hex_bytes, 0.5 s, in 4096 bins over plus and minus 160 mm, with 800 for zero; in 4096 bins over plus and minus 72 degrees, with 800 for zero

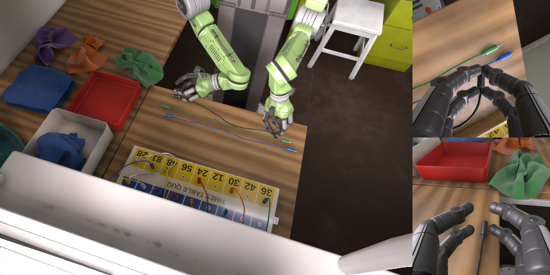R -88 879 701, -87 47 15, 17 0 99, 20, tips 18 -17 147, 18 18 146, -18 18 147, -18 -18 146. L 277 857 509, 16 96 -22, 71 -27 -65, 0, tips 18 6 147, 18 -6 148, -18 -9 147, -18 9 148. Base. Camera 942, 2 88 48, 100 -2 0

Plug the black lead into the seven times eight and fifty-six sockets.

6A581C8CB8138047F5EF58008257F38007D37F48007CE7ED80082E7ED800800800800800800FFF800800800800800800800800800800800800800800800
